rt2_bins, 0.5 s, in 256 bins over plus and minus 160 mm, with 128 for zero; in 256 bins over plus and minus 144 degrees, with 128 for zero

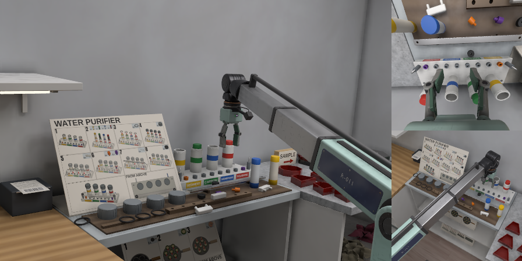R 877 -243 160, 0 -1 -100, 0 100 -1, 58. Base. Camera -327 943 495, 75 -64 -17, -64 -77 6

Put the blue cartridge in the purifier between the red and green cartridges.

0 71 97 124 128 128 128 102 128 128 128
